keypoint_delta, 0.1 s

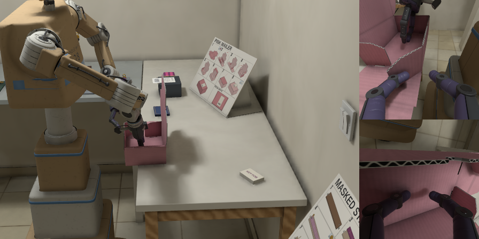R -156 933 1847, 13 89 45, -13 -43 89, 32, tips 0 -23 145, 0 25 147. L -245 918 2005, 24 42 -87, -96 0 -27, 34, tips 0 26 146, 0 -25 147. Base. Camera 960, 0 41 91, 100 1 0

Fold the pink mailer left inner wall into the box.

R500511499501509481495489521t500478504i500500500 L513501466494499497503499500t500500500i500499500 B500500500
